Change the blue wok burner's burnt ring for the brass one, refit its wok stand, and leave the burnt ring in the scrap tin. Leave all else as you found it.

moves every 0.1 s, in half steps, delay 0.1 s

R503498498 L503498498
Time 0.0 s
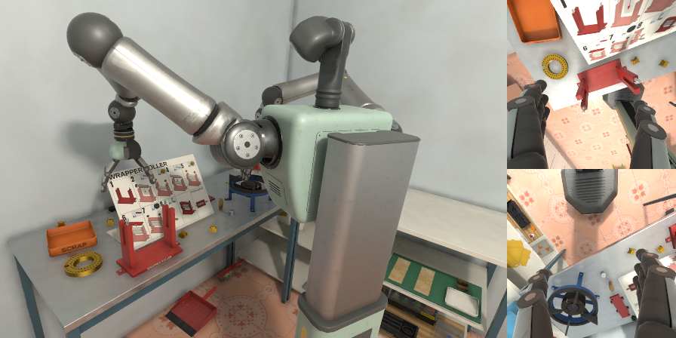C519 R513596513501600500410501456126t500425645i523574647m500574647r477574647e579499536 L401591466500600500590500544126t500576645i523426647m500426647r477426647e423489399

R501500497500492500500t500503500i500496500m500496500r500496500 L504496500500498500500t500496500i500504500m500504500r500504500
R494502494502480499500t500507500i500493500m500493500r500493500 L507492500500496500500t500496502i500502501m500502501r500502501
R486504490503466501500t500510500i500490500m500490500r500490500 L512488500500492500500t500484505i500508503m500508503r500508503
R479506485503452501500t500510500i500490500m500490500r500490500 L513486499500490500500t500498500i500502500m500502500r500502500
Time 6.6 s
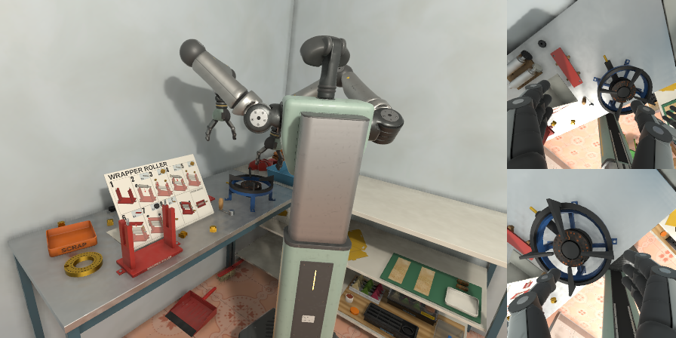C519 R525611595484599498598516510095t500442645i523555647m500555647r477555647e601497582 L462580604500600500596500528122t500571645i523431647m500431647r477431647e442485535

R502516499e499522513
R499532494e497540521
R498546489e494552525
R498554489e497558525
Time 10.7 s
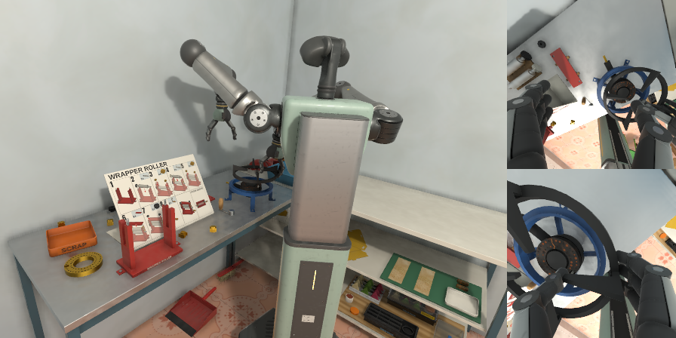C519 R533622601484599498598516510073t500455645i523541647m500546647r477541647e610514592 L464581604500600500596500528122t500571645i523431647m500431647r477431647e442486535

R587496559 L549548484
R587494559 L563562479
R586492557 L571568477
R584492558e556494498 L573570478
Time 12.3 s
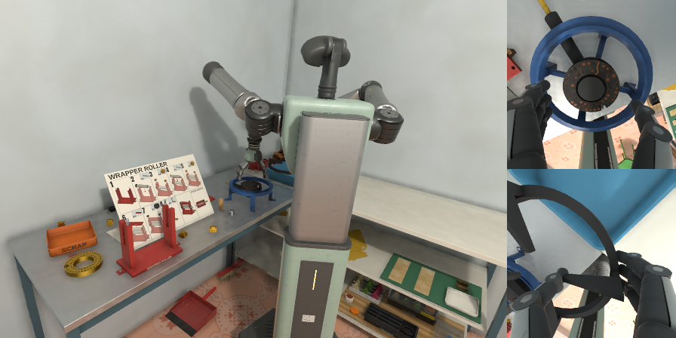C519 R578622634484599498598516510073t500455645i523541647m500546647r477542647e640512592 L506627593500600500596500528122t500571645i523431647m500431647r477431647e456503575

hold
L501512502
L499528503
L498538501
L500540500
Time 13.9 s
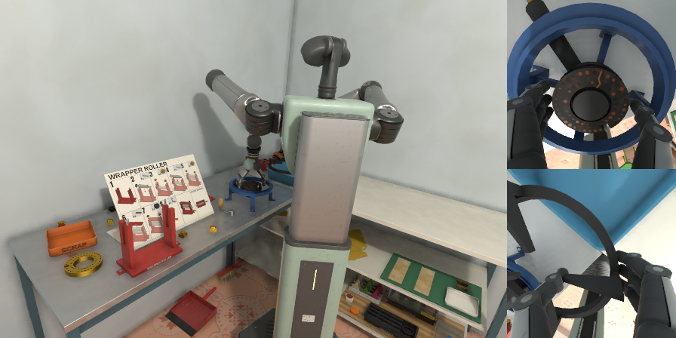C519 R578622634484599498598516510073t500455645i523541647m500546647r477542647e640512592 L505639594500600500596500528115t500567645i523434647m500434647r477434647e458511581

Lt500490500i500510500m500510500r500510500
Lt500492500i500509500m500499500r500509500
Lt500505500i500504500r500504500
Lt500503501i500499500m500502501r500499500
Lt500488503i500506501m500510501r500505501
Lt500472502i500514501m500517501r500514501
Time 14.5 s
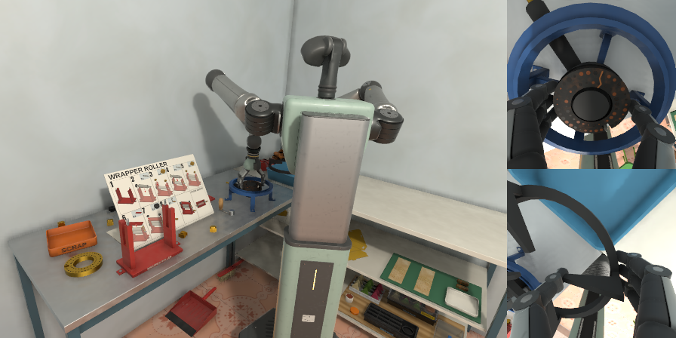C519 R578622634484599498598516510073t500455645i523541647m500546647r477542647e640512592 L505639594500600500596500528110t500565645i523442647m500438647r477442647e458511581

Lt500462500i500519501m500521502r500519501
Li500519500m500521501r500518500
Lt500463498i500521500m500523501r500521500
L502494499
L502486499r500520500
L502472496m500523501
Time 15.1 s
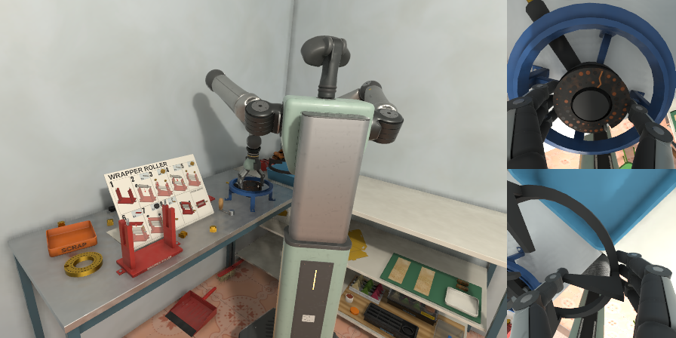C519 R578622634484599498598516510073t500455645i523541647m500546647r477542647e640512592 L505639595500600500596500528103t500561646i523444647m500440647r477445647e458510580

L502454496
L498432497
L489404497500498500500
L466392498500492500500e454450420
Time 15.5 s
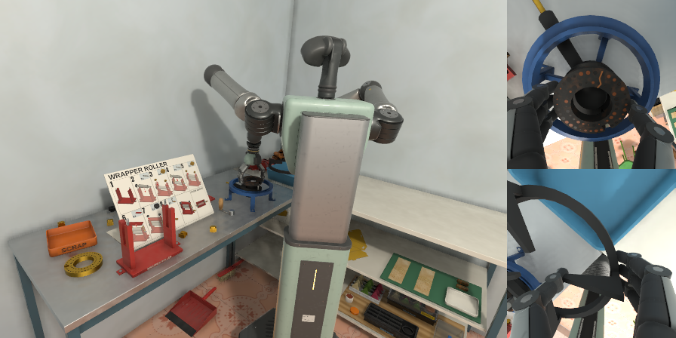C519 R578622635484599498598516510073t500455645i523541647m500546647r477542647e640512592 L504624595500600500596500528103t500561646i523444647m500440647r477445647e454500572

L435400498500484500500
L412408499500478500500
L403416500500476500500
L398416500499474503500
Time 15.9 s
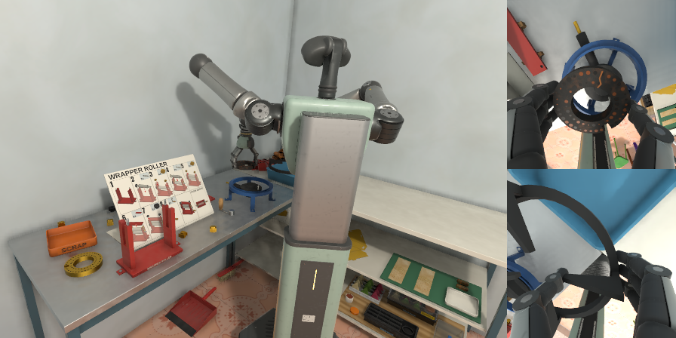C519 R578622634484599498598516510073t500455645i523541647m500546647r477542647e640512592 L489607595501600500592499540103t500561646i523444647m500440647r477445647e439497548

L398416500499472503500
L406420500498476501500e489482429
L410426500498478501500e517450440
L423436501499482503500e523452457
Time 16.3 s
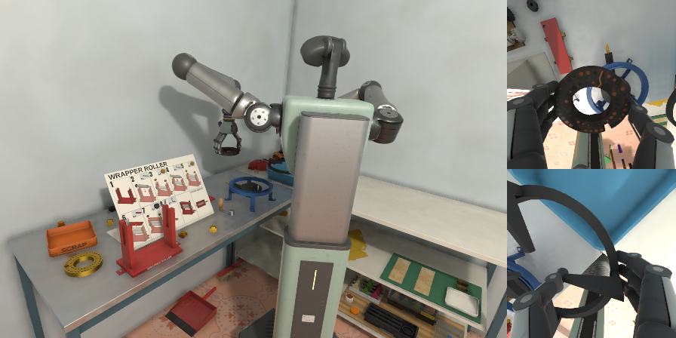C519 R578622634484599498598516510073t500455645i523541647m500546647r477542647e640512592 L465588595501600500581499558103t500561646i523444647m500440647r477445647e435493530

L448454500499488503500e512476478
L470472498499494503500e510484494
L486486497501496502500e512482500
L496494498e510486505
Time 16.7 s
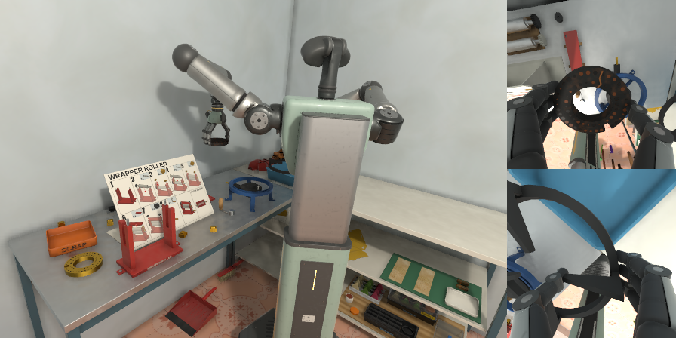C519 R578622634484599498598516510073t500455645i523541647m500546647r477542647e640512592 L457582595500600500578500563103t500561646i523444647m500440647r477445647e437489525

hold
hold
hold
hold
hold
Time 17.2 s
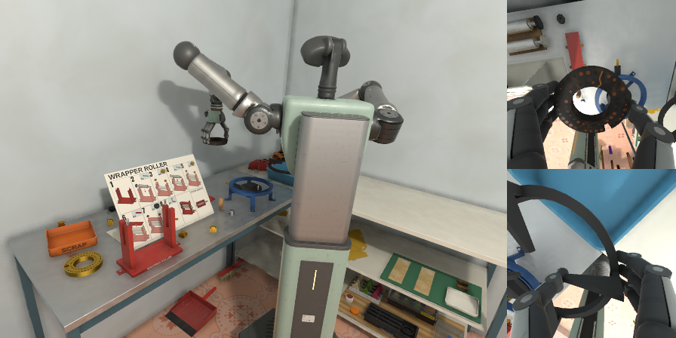C519 R578622634484599498598516510073t500455645i523541647m500546647r477542647e640512592 L457582596500600500577500563103t500561646i523444647m500440647r477445647e438488525

hold
L503496493
hold
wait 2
B497502502
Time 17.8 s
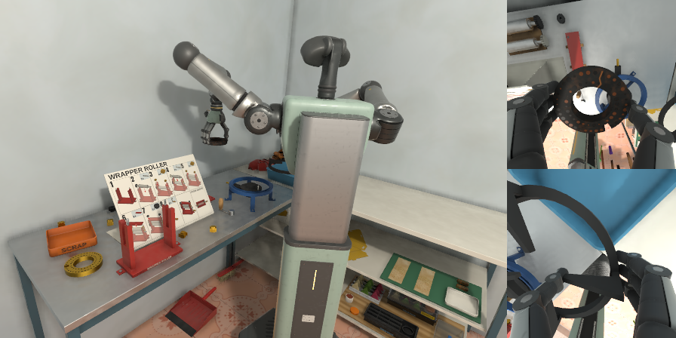C519 R578622634484599498598516510073t500455645i523541647m500546647r477542647e640512592 L457582595500600500577500563103t500561646i523444647m500440647r477445647e438489525

B490509509
B481518519
B471527528
B463534534
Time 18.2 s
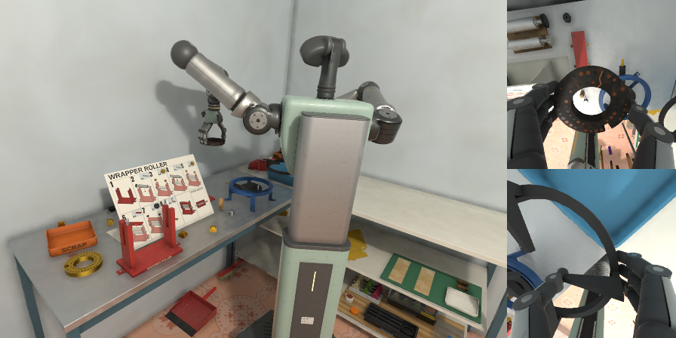C519 R565623628484599497597517515073t500455645i523541647m500546647r477542647e628512588 L446581583499600500574501567103t500561646i523445647m500440647r477445647e429489510

B457539539
B455541542
B455541542
B457539541
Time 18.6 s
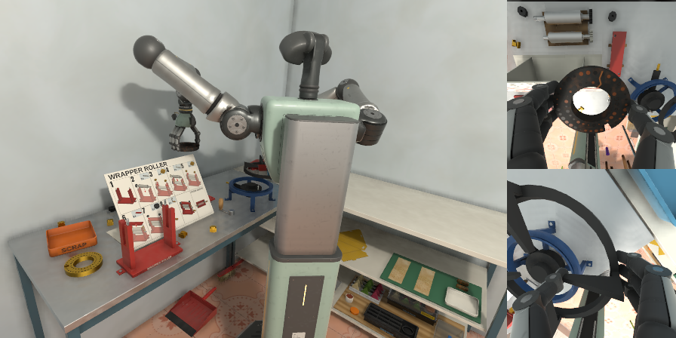C519 R529622607485599495595516527073t500455645i523541647m500546647r477542647e598512576 L417582547500600500565500576103t500561646i523445647m500440647r477445647e410489475

L507494500 B463533535
B471526528
B480519520
B489510511
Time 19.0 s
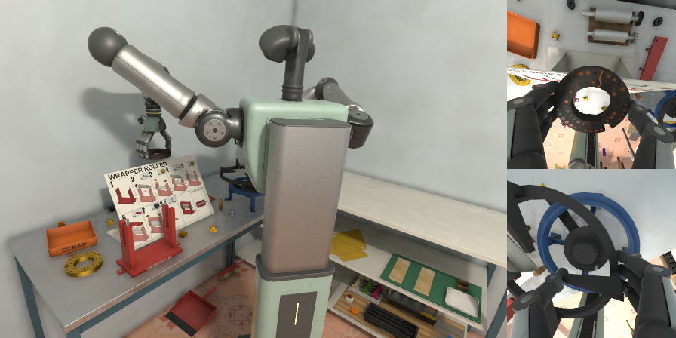C519 R507622590485599494592516536073t500455645i523541647m500546647r477542647e579512566 L400582520500600501558499581103t500561646i523445647m500440647r477445647e401488449

hold
hold
hold
hold
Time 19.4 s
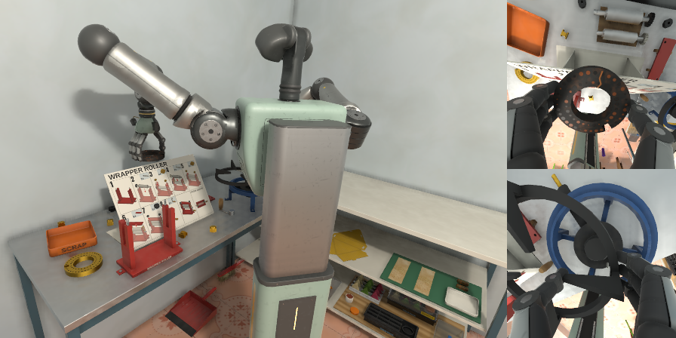C519 R507623591485599494592516535073t500455645i523541647m500546647r477542647e578512565 L401582521500600500558500581103t500561646i523445647m500440647r477445647e400488448

L497496488500500500500
hold
hold
hold
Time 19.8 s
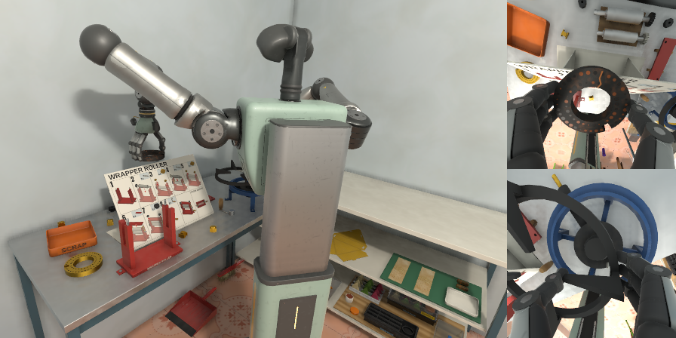C519 R506622589485599494592516536073t500455645i523541647m500546647r477542647e577512565 L400582519500600500558500581103t500561646i523445647m500440647r477445647e400488447

hold
L501496497
L481496488500498500500
L458494482500494500500
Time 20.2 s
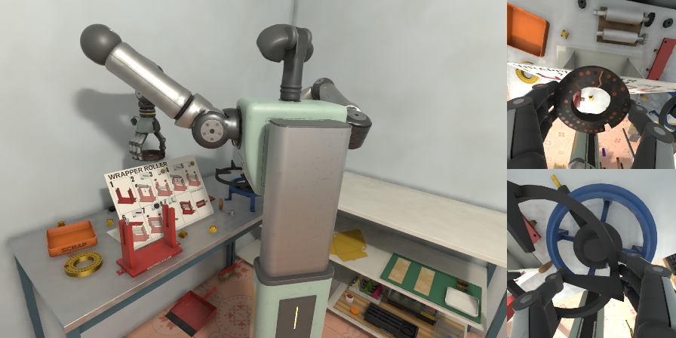C519 R506622590485599494592516536073t500455645i523541647m500546647r477542647e578512565 L399582520500600499558500581103t500561646i523445647m500440647r477445647e400489447

L431492473500490500500
L409492468500488500500e512486493
L392494464501488502500e514482500
L387492463501486502500
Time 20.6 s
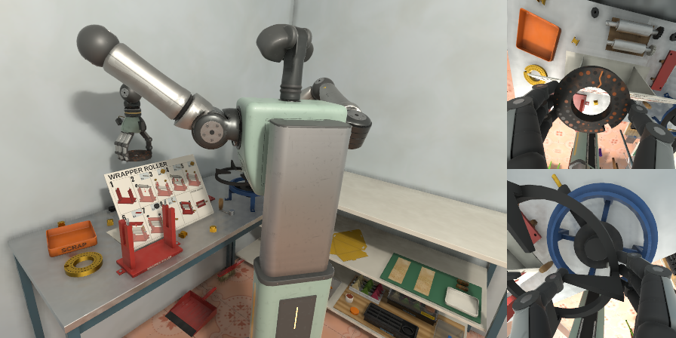C519 R506622589485599494592516536073t500455645i523541647m500546647r477542647e578512565 L379581513501600500551500586103t500561646i523445647m500440647r477445647e402487444

L384496457501484502500
L385504456499484503500
L388514453499486503500
L391524450499486503500
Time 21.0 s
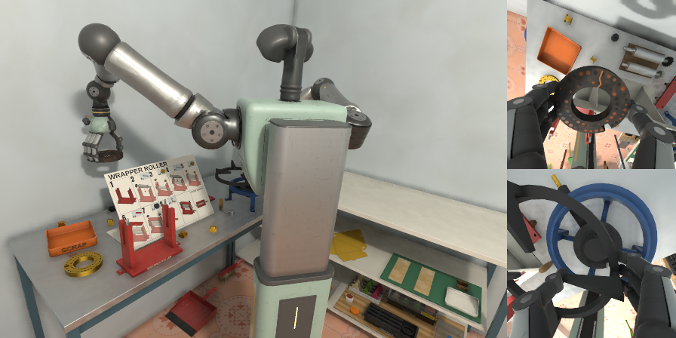C519 R506622590485599494592516536073t500455645i523541647m500546647r477542647e578512565 L353582504500600500540500591103t500561646i523445647m500440647r477445647e400490447

L411550449501486502500
L435576449501484502500
L458596448498484501500
L475608449498482501500
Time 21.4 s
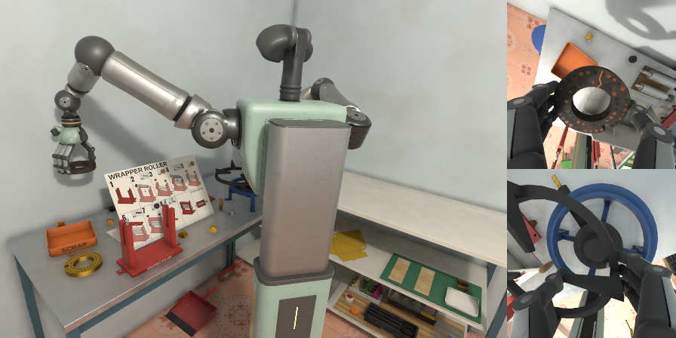C519 R506622590485599494592516536073t500455645i523541647m500546647r477542647e578512565 L337598494501600500530500595103t500561646i523445647m500440647r477445647e393500448

L492614453501484502500
L501612460501484502500i500520500m500524501
L504604462499486503500
L505594464499488503500
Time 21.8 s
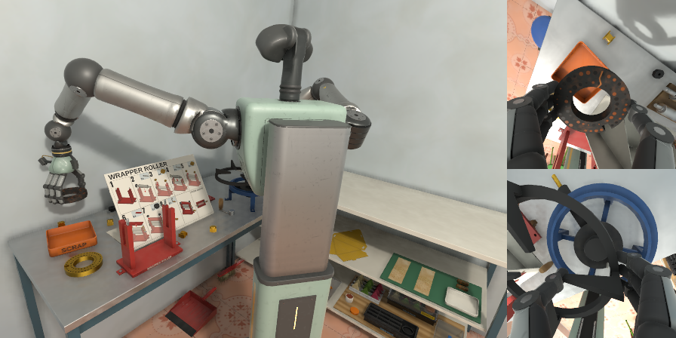C519 R506622590485599494592516536073t500455645i523541647m500546647r477542647e578512565 L335624485500600500518500598103t500561646i523445647m500440647r477445647e388514443

L504566476501492502500
L505542482500494500500
L504518488
hold
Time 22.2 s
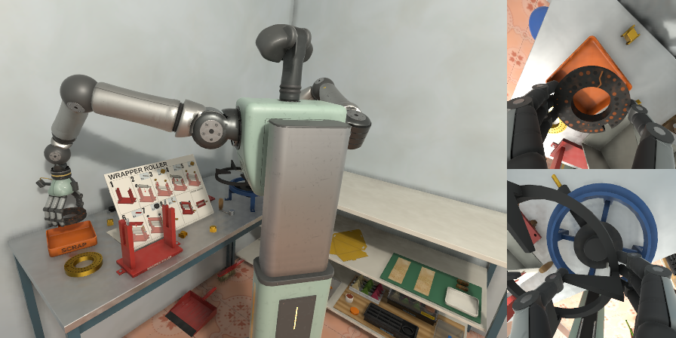C519 R506622590485599494592516536073t500455645i523541647m500546647r477542647e578512565 L335635481500600500514500599103t500561646i523445647m500440647r477445647e386520443

L503496498
hold
hold
hold
L504512500
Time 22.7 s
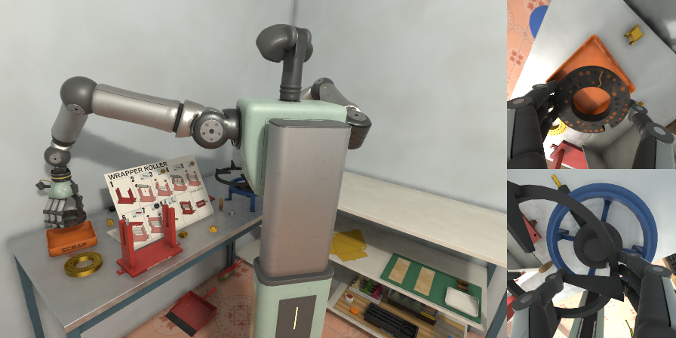C519 R506622590485599494592516536073t500455645i523541647m500546647r477542647e578512565 L334635481500600500514500599103t500561646i523445647m500440647r477445647e386521443

L503530505
L503544508
L501550509
L502546503
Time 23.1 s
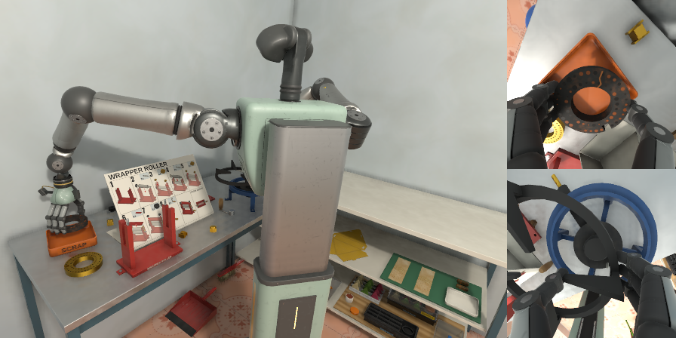C519 R506622590485599494592516536073t500455645i523541647m500546647r477542647e578512565 L334645484500600500514500599103t500561646i523445647m500440647r477445647e384531444

L503540498501500502500
L505534497
L507534496
L507528496
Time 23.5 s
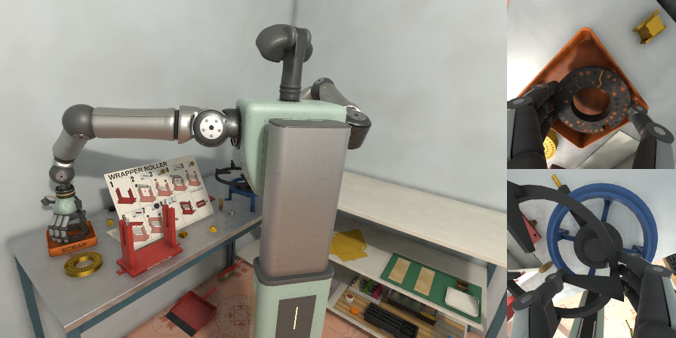C519 R506622590485599494592516536073t500455645i523541647m500546647r477542647e578512565 L334654484500600500514500599103t500561646i523445647m500440647r477445647e384542443

L507524496
L505512497
hold
hold
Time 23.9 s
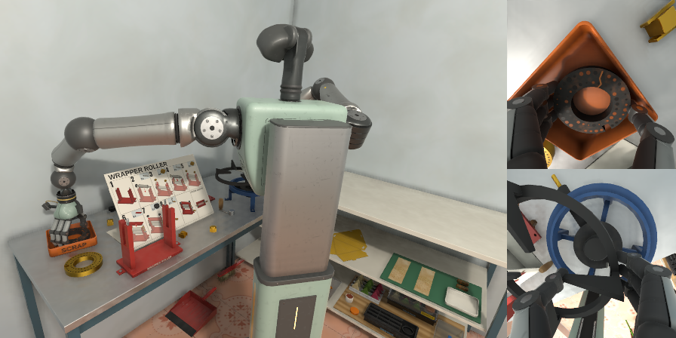C519 R506622590485599494592516536073t500455645i523541647m500546647r477542647e578512565 L334657484499600500514500599103t500561645i523445647m500440647r477445647e384548443

L505506497
R501492497
hold
L507508496t500473501i500515501m500518502r500514501
Lt500491501i500505500m500506501r500505500
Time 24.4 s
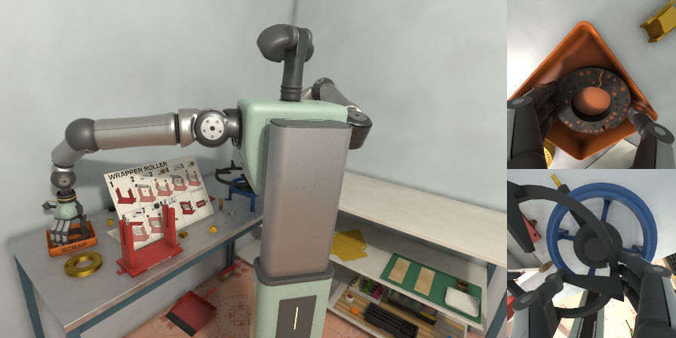C519 R506622589485599494592516536073t500455645i523541647m500546647r477542647e577512565 L334657484499600500514501599104t500561645i523445647m500440647r477445647e384548442

L507510496t500501500i500499500m500499500r500499500
hold
L506510494502500499500i500499500m500499500r500499500
Lt500500501i500499500m500499500r500499500
L506506494t500502500i500496500m500497500r500496500
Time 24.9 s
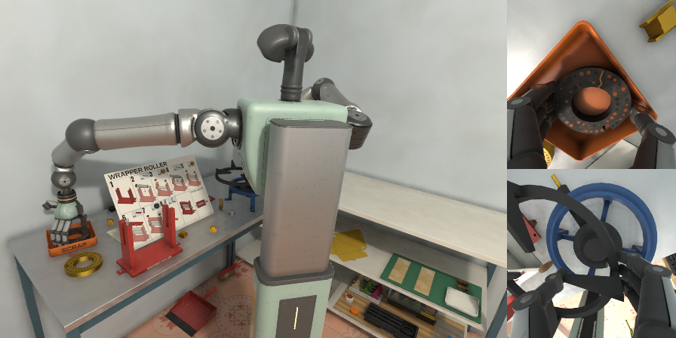C519 R506622590485599494592516536073t500455645i523541647m500546647r477542647e577512565 L334657484499600500514501599108t500564645i523443646m500438647r477444646e384549443

L503486493t500505500i500490500m500494500r500490500
L504460495t500509500i500489501m500491500r500489501
L505424497t500507500i500490500r500490500e497396511
L514406491t500503500i500496500m500498500r500496500
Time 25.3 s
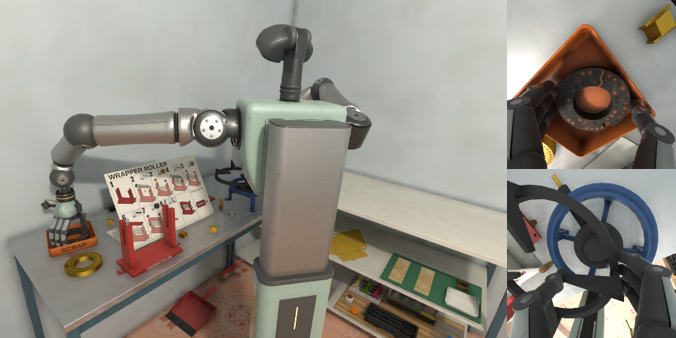C519 R505622589485599494592516536073t500455645i523541647m500546647r477542647e578512565 L333650484500600500514500599125t500571645i523432647m500429647r477432647e384536444

L530424469501498502500m500501500e513392499
L548460444500494500500t500499500m500502500e519412486
L558482423501490497500
L563496416502490499500
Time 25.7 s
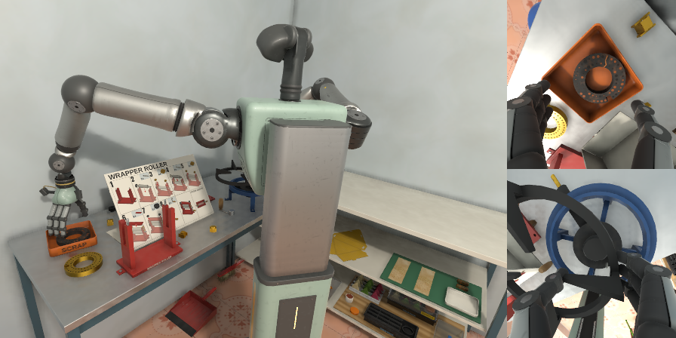C519 R506622590485599494592516536073t500455645i523541647m500546647r477542647e578512565 L342639474500600500510500600123t500571645i523431647m500431647r477431647e388514441

L568500412500490500500
L569500414500490500500
L568500417500492500500
L567500418500492500500
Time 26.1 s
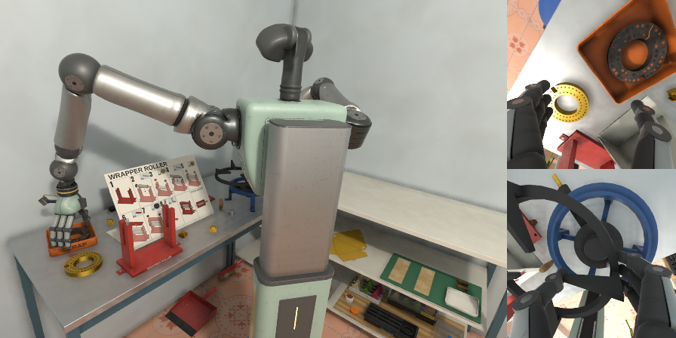C519 R506622589485599494592516536073t500455645i523541647m500546647r477542647e578512565 L355640458499600500503500600123t500571645i523431647m500431647r477431647e394503434

L556498432499492498500
L538498452
L521500473500498500500
L510500486
